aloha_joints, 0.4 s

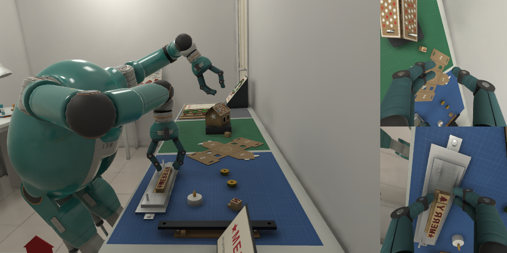R joints 101 59 -69 126 -92 90 -120, 393 -109 38, -1 -1 -100, 87 49 -1, 36, tips 0 -27 146, 12 25 147, -12 26 146. L joints 114 97 -63 132 -97 83 54, 496 278 227, 56 5 -83, 82 -19 54, 32, tips 0 25 146, 12 -24 147, -12 -24 147. Torso joints 385. Base. Camera 691 -855 379, -27 93 -26, 96 26 -6
[1.995, 1.690, -1.097, 2.295, -1.692, 1.451, 0.943, 0.25, 0.000, 0.025, 0.146, 0.012, -0.024, 0.147, -0.012, -0.024, 0.147, 1.760, 1.033, -1.203, 2.202, -1.597, 1.575, -2.094, 0.28, 0.000, -0.027, 0.146, 0.012, 0.025, 0.147, -0.012, 0.026, 0.146, 0.385, 0.000, 0.000, 0.000]

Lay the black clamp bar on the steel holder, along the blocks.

[2.000, 1.691, -1.093, 2.294, -1.688, 1.456, 0.941, 0.25, 0.000, 0.025, 0.146, 0.012, -0.024, 0.147, -0.012, -0.023, 0.147, 1.798, 1.170, -1.138, 2.283, -1.570, 1.565, -1.701, 0.28, 0.000, -0.027, 0.146, 0.012, 0.026, 0.147, -0.012, 0.026, 0.146, 0.384, 0.000, 0.000, 0.000]
